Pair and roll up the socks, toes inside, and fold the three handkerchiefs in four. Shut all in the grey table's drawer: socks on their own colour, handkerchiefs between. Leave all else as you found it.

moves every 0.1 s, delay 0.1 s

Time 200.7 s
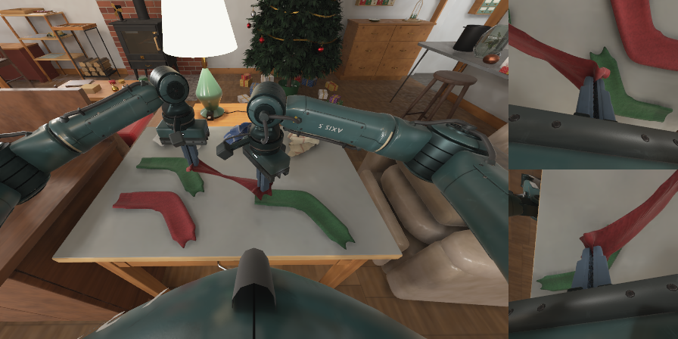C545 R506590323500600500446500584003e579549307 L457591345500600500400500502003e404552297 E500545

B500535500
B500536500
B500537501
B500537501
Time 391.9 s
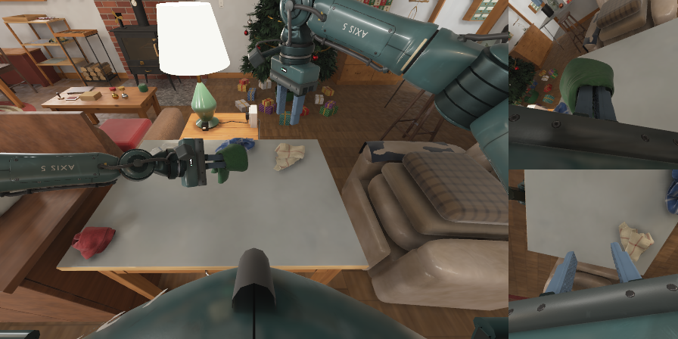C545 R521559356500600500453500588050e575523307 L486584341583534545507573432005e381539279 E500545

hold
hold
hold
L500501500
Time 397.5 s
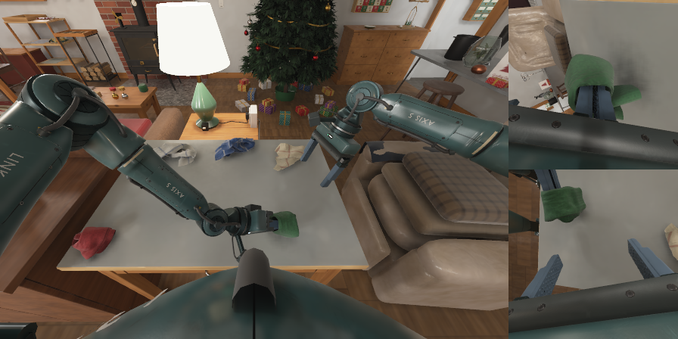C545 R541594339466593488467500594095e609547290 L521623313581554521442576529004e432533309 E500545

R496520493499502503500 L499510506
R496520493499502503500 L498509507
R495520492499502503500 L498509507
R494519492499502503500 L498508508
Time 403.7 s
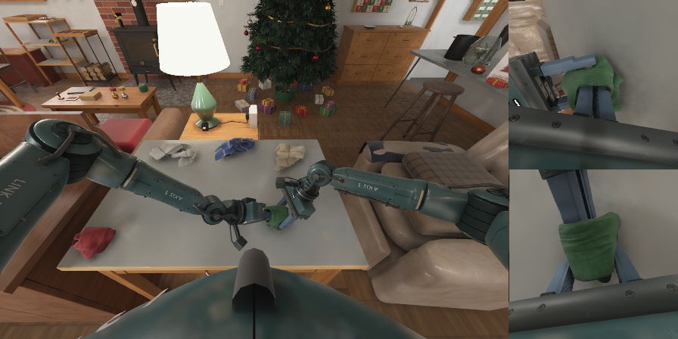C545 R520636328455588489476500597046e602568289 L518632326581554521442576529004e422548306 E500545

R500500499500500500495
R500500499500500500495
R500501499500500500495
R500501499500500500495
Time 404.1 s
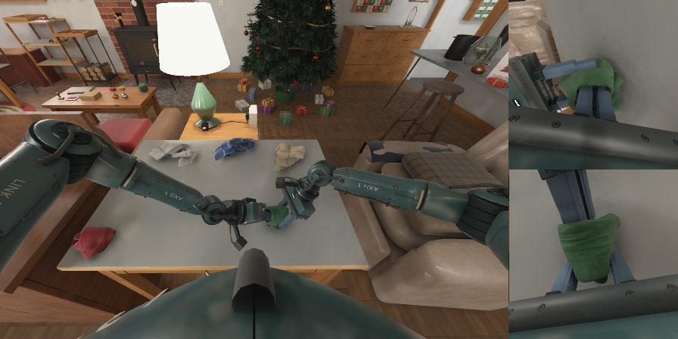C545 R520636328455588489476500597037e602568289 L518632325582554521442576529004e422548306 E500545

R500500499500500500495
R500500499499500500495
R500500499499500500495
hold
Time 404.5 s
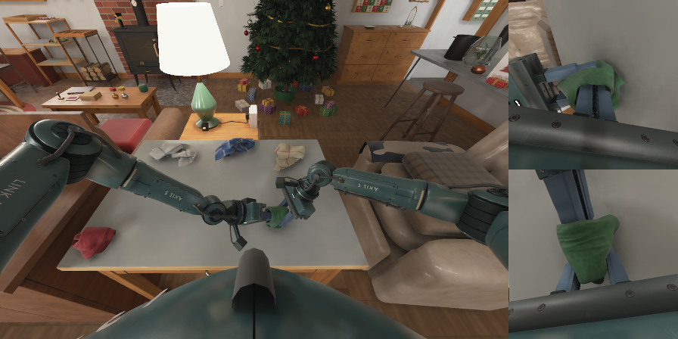C545 R520636328455588489476500597030e602568289 L518632325582554520442576529004e422548306 E500545

R500500498500499500495
hold
R500500498500499500495 L499501503
hold
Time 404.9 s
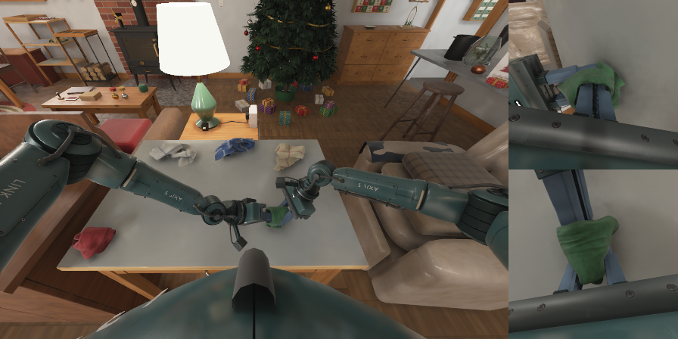C545 R520636328455588489476499597024e602568289 L518632325582554520442576529004e422548306 E500545

R499500498499500500495
hold
R499500497499499500495
hold
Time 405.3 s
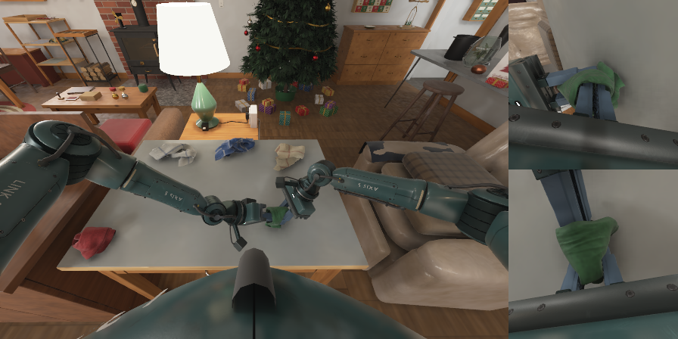C545 R520636328455589489477500597021e602568289 L518632325582554520442576529004e421548306 E500545

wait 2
R500500497499499500495
hold
R499500497500500501505
hold
R499500497499499500500
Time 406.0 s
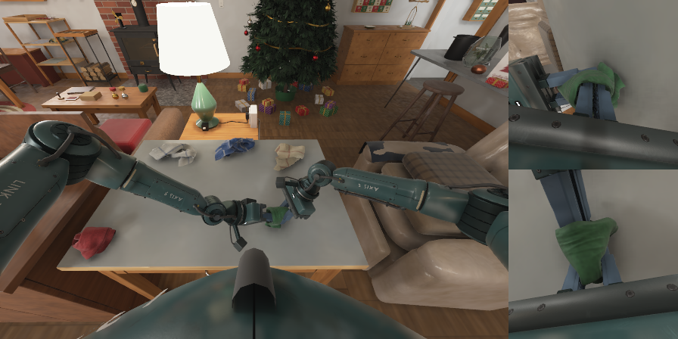C545 R520636328454588490477499597020e602568289 L518632325582554520442577529004e421548306 E500545

hold
hold
L499500504501499500510
L499500504501499500508
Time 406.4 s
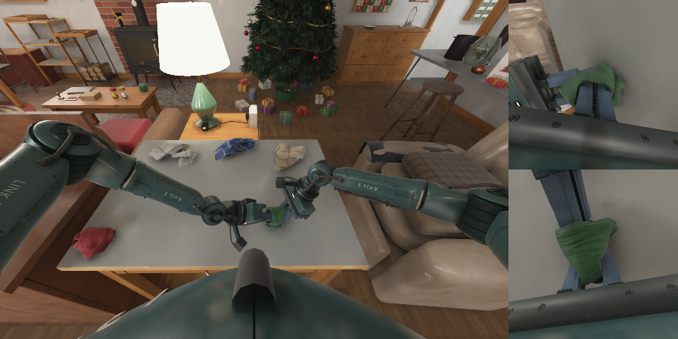C545 R520636328455589490476499597020e602568289 L518632325582554520442577529005e421548306 E500545

R500500497499499500505 L499501504
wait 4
L498500504
L497499504
L496498503
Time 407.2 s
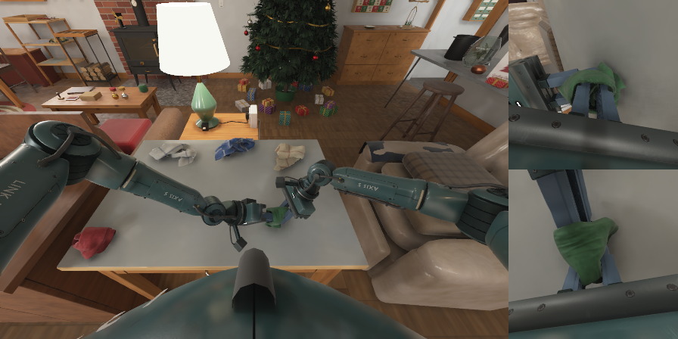C545 R520636328455589489476499597019e602568289 L518632325582554520443577529011e421548306 E500545

R500501497499499500505 L494497503
R500501497 L493496502
R500501497499500500505 L492496501
L491495501
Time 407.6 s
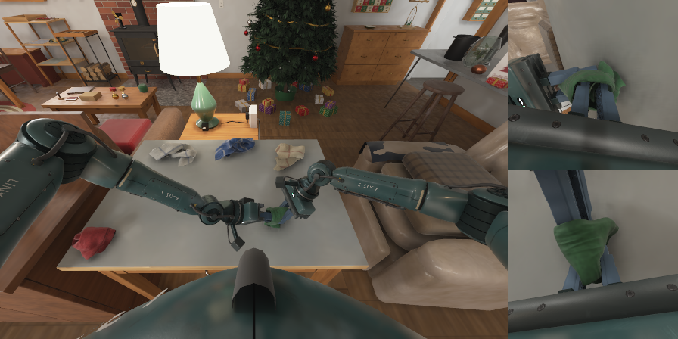C545 R520635328454588489476499597018e602568289 L516631324582554520442577529012e420547306 E500545

R501501498500499500505 L490494501
R501501499500499500505 L491494499
R500501500500500500505 L492495498
R500501500500500500505 L492495498
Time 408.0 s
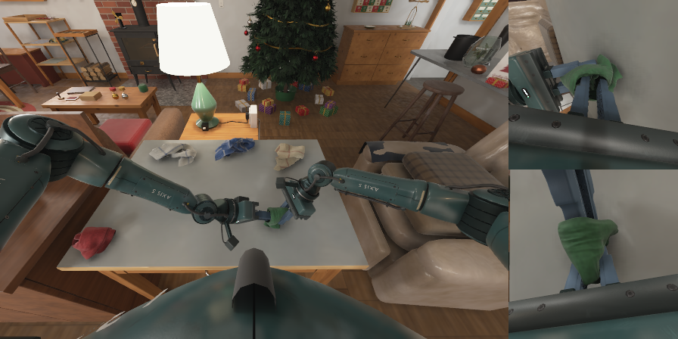C545 R520635328454588489476500597016e602568289 L513628324582554521442576529012e416545305 E500545

L492495498
L493495498
L494496499
L496497499
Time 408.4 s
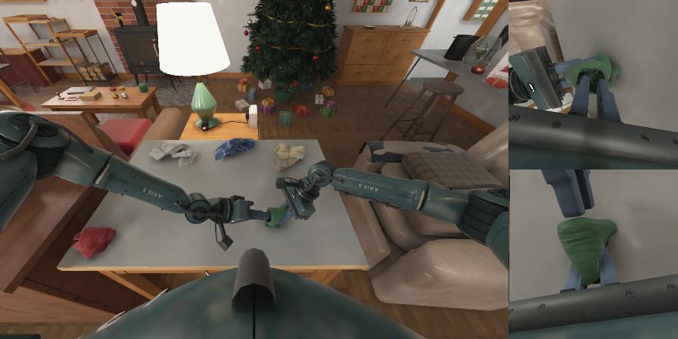C545 R520636328454588489475500597015e602569289 L509626323582554521442576529012e412543303 E500545

L497498499
hold
hold
hold
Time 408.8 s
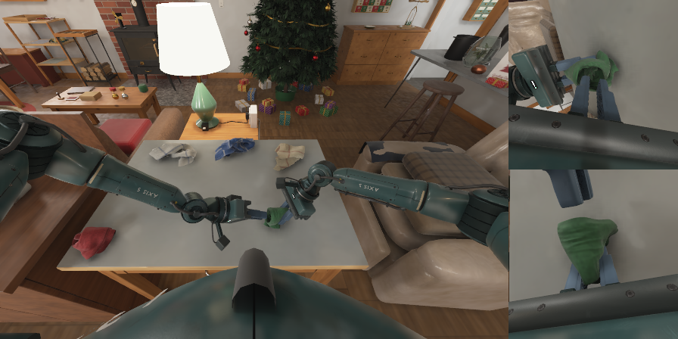C545 R520636328454588489476500597015e602569289 L508625323582554521442576529012e411542303 E500545

L500500500
hold
L500500500500500500528
R501499500 L497497500
R503496500 L492494500
R504493500 L487490500
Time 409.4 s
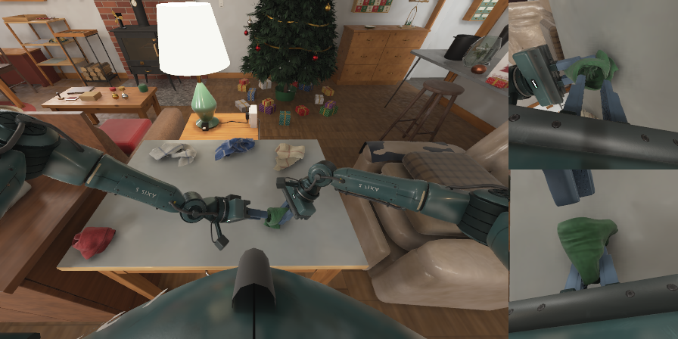C545 R521635327454588489475500597015e603568288 L506624323582554521442576529033e409541302 E500545

R505491501500500500505 L485488500
R506491501 L483487500
R507493500 L482487500499500500500e467510477
R508496499e503500498 L482488499e459531466
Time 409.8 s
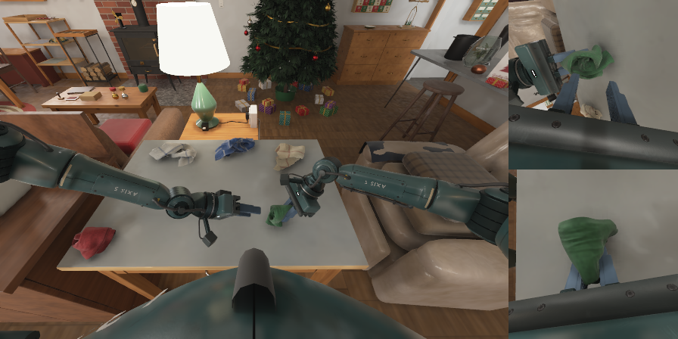C545 R523632328454588489475500597015e604567288 L500619323582554521442576529040e402540298 E500545

R511498498e507496496 L480490500e461536462
R515500495 L477492500500500501500e472520469
R520500492 L478493500500500502500e480506477
R524500490 L477493500499499504500
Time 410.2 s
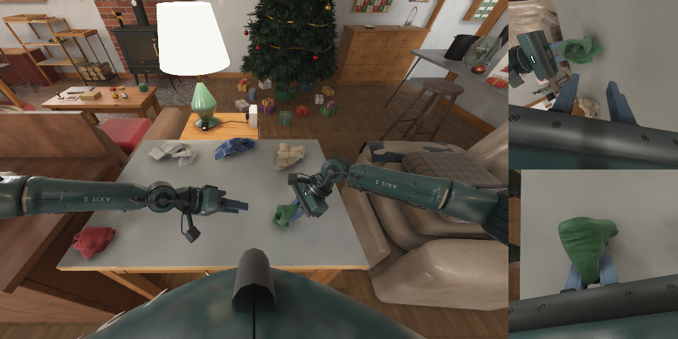C545 R528631326454588489475500597015e608565285 L491614323581555521441576529040e387551284 E500545

R526500489 L475494501497498506500
R528500486 L473494503496498509500
R530500485 L470495503496498511500
R530500485 L469495503495498513500
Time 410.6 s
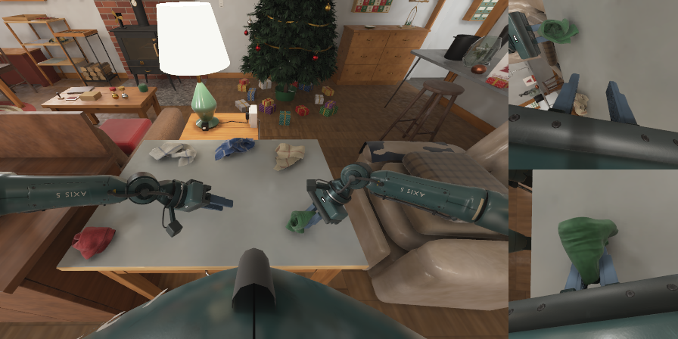C545 R540631321454588489475499597015e616562278 L480612324574564520433570524040e381546278 E500545

R529500485499500499500 L468495503494497515500
R528501485 L468495504494497516500
R527500486 L468495504494497517500
R524500487 L468496504494497517500e500483500
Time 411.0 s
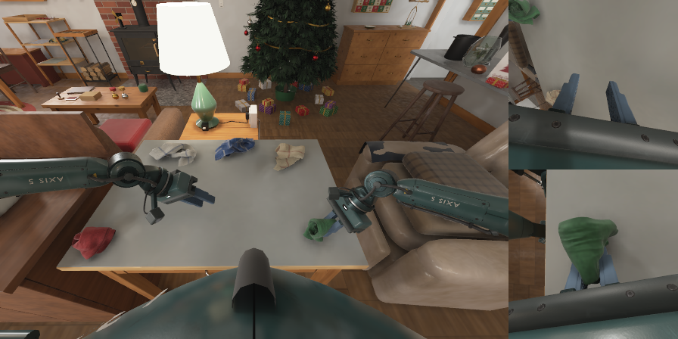C545 R553631314455589489475500597015e624559268 L466610325557581517418555516040e378539275 E500545

R520500489 L468496504494497517500e503483503
R515500492 L470497504494497517500
R510500495 L471497504494497517500
R506501498 L472496504494497517500
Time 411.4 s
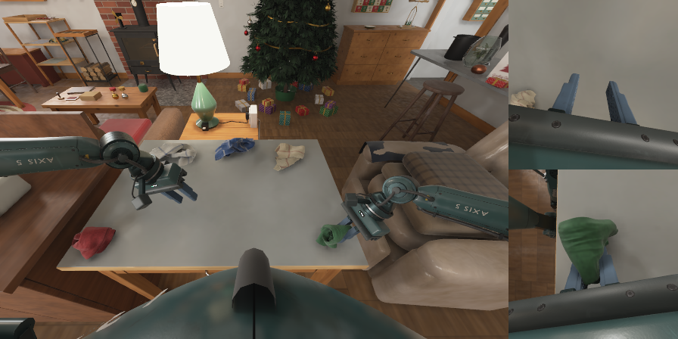C545 R561631310455589488475500597015e628555260 L450608327530595511405530507040e379531276 E500545

R502503500 L474497503494497516500
R501506502 L477497504495497514500
R500508503 L479498503495498513500
R500508503 L483498502496498511500
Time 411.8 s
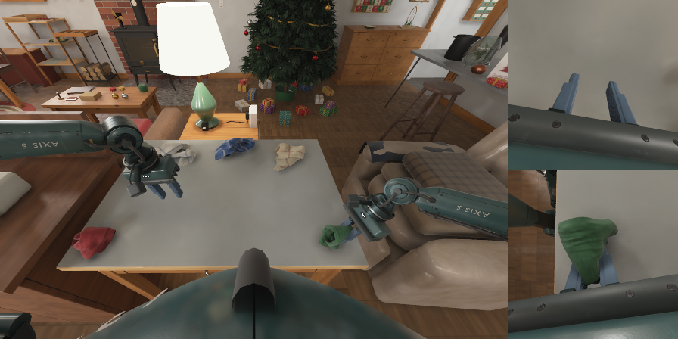C545 R562633310455588488475500597015e628556261 L441607329511599504401511501040e381528278 E500545

R500507503 L486498502497499508500
R500505503 L490499501498499505500
hold
L499500500500500501500
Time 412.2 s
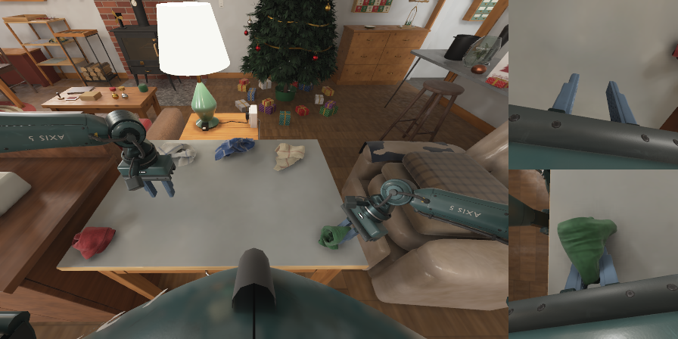C545 R562635312455588488475500597015e627557262 L435606329501600500400501499040e383526281 E500545

hold
hold
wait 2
R500501500500500500533
hold
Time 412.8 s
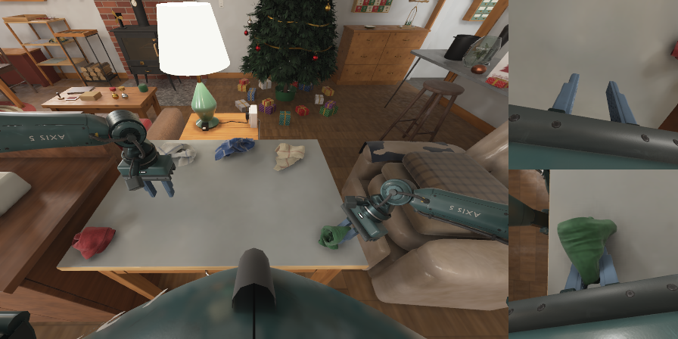C545 R562635312455588488475500597017e627557262 L435606329500600500400500500040e383526281 E500545

hold
hold
hold
hold
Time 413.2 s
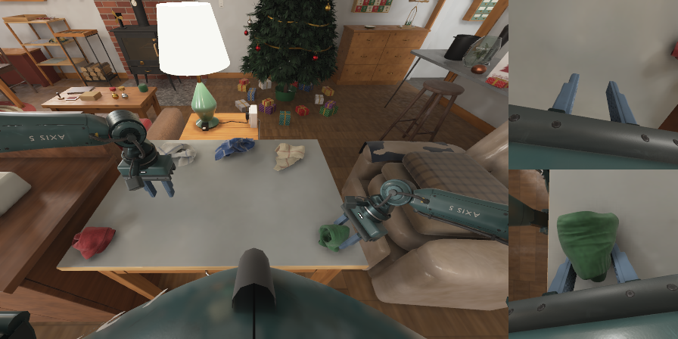C545 R562635312455588488475500597048e627557262 L435606329500600500400500500040e383526281 E500545

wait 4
R501497500
R504491501
R508483502
R512474504
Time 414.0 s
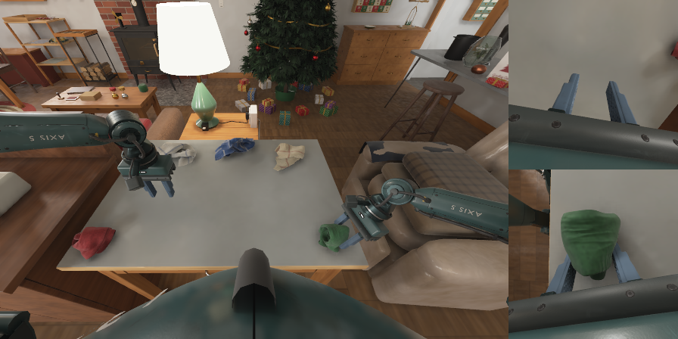C545 R563633312455588488475500597048e628555261 L435606329500600500400500500040e383526281 E500545

R514469504
R515466504
R514468504
R512474504
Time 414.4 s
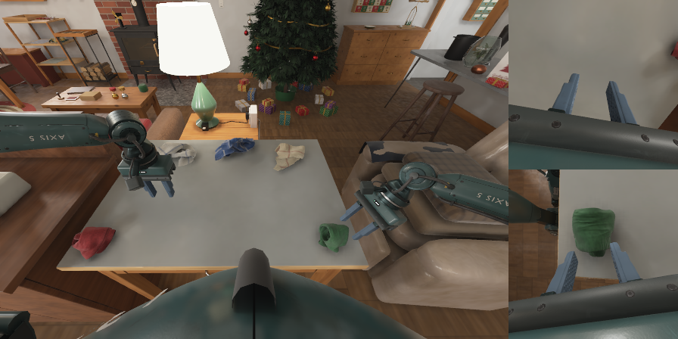C545 R568621313455589488475500597048e630551258 L435606329500600500400500500040e383526281 E500545

R509483502
R504492501
hold
hold
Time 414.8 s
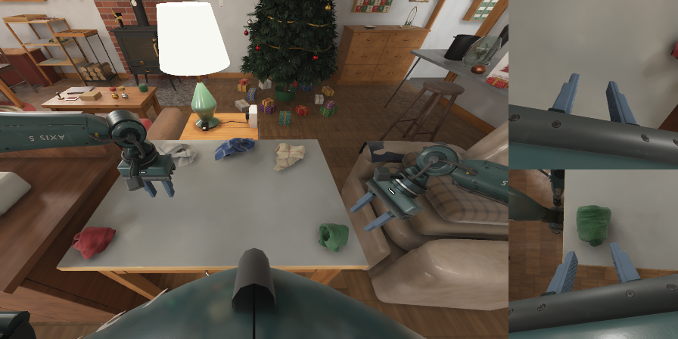C545 R572613314455588488475500597048e631548256 L435606329500600500400500500040e383526281 E500545

hold
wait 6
R496501506501498498495
R492502512501495496500
R490502516501493495495 L500500501
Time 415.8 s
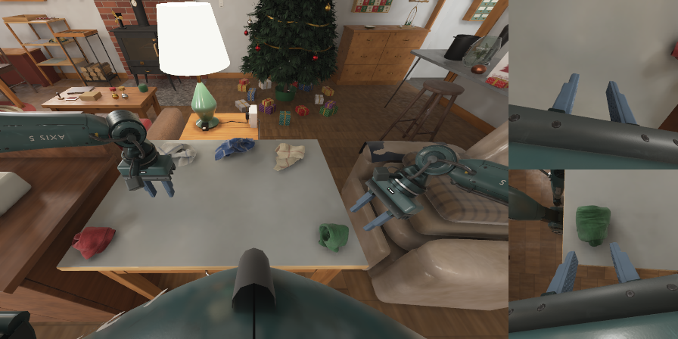C545 R571613315456589488474500597043e631549257 L435606329500600500400500500040e383526281 E500545

R489502518502491495500e489504525
R487503520503490494496
R486503521503490493500
R485504523503489493500
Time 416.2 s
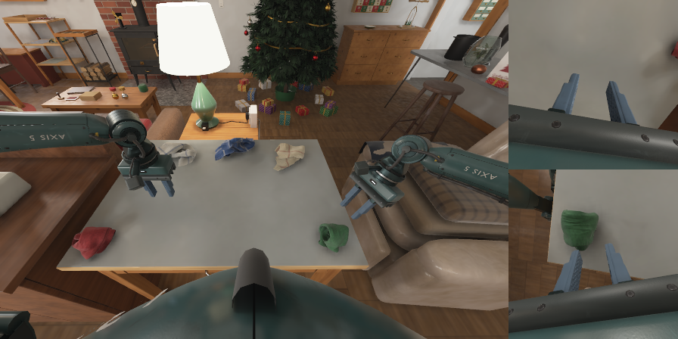C545 R567614323465593486462500592034e625551268 L435606329500600500400500500040e383526281 E500545

R484504525504488493500
R483504525505488492500
R483504527505487492500
R482504528506487493500
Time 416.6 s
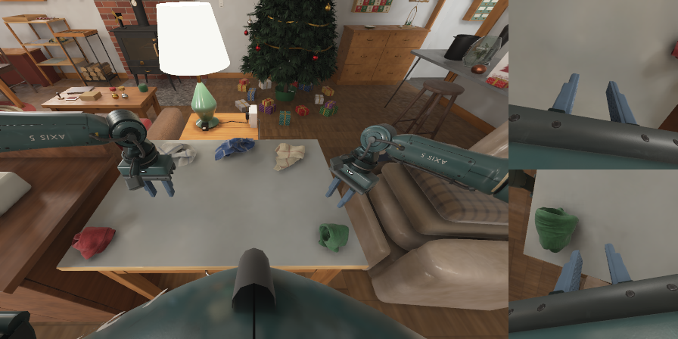C545 R560616333478597486447500585034e616554281 L435606329500600500400500500040e384526281 E500545

R482504529506487493500
R482505528507486492500
R481504529508486493500
R481504530508486493500
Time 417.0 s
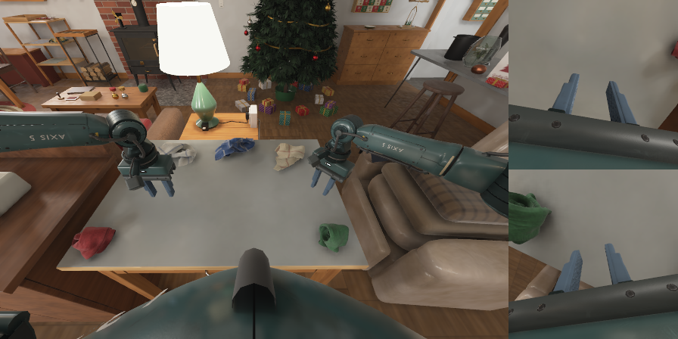C545 R552618346492599491430500572034e604555293 L435606329500600500400500500040e384526281 E500545

R481505530508486493500
R481504529508486494500
R482504528508486495500
R482504528509486496500
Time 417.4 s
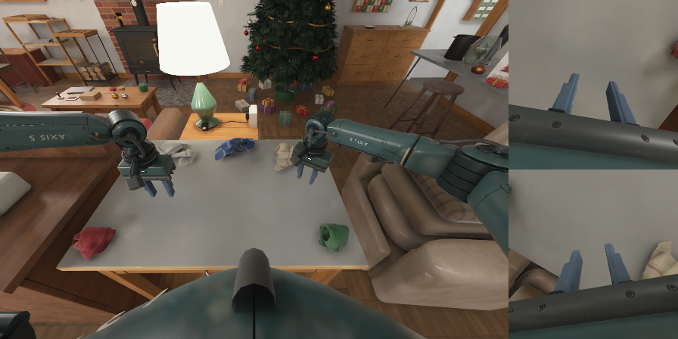C545 R543620359502600502417500555034e591554301 L435606329500600500400500500040e384526281 E500545

R482504528509487496500
R483504527509488496500
R484503526508488497500
R485503524508488497500
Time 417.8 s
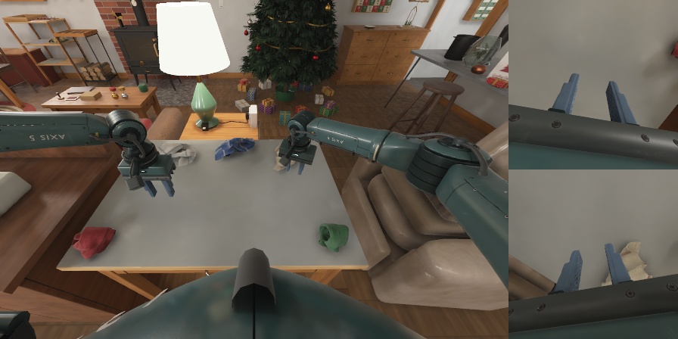C545 R535621371507599516407500538034e580555305 L435606329500600500400500500040e384526281 E500545

R485503523508489498500
R486503521507490499500
R488503519507491499500
R489503517506492499500
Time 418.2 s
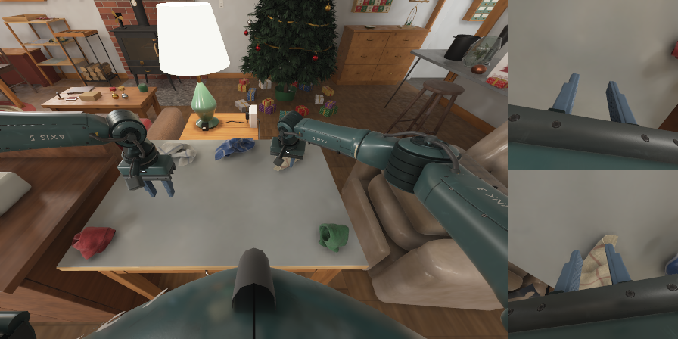C545 R529623381506596527402500522034e571556307 L435606329500600500400500500040e384526281 E500545

R491502515505493499500
R492502512504494499500
R493501509504495499500
R497501505
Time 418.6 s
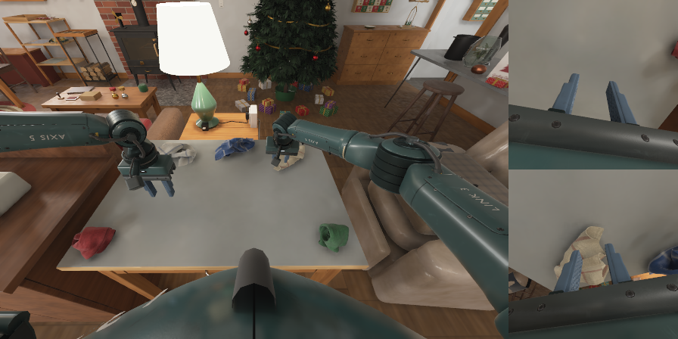C545 R525624387504593535401500511034e565556308 L435606329500600500400500500040e384526281 E500545

R499500502501499500500
hold
R500500500
R500501500
R501505500
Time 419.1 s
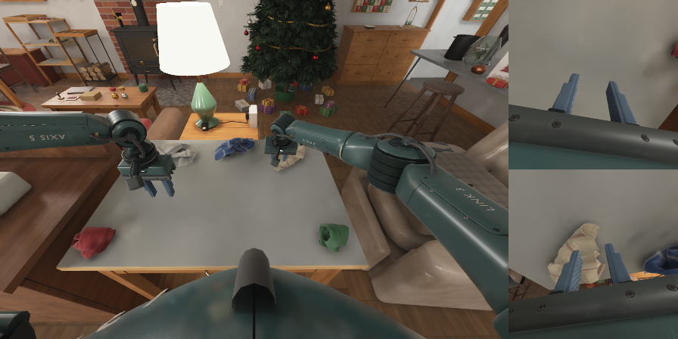C545 R524624389504593538400500508034e564557308 L435606329500600500400500500040e384526281 E500545

R501510500
R501514501
R500515501
R500514501
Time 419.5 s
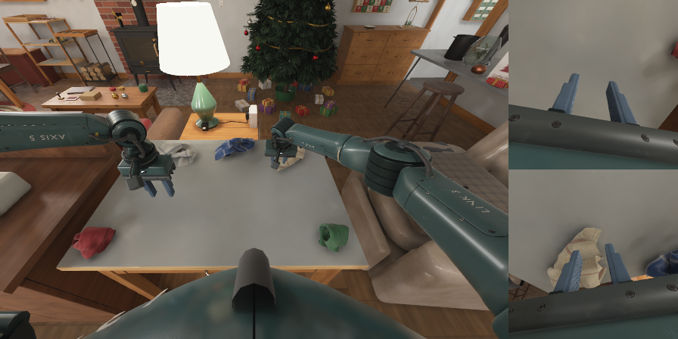C545 R524629389504593538400500509034e562559307 L435606329500600500400500500040e384526281 E500545

R500512500
R501510500
R501508500
R500507500
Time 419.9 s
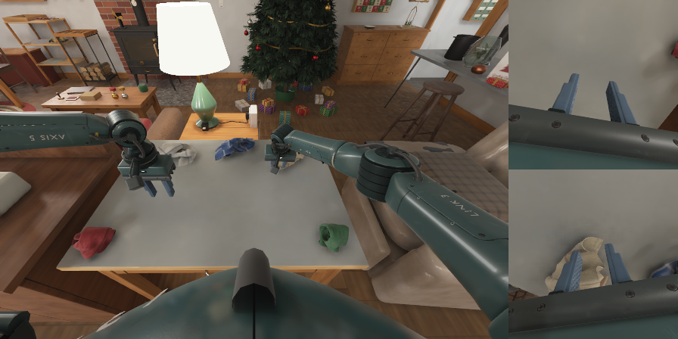C545 R524633389503593538400500509034e560561307 L435606329500600500400500500040e384526281 E500545

R500506500
R499505500
R500504500
hold
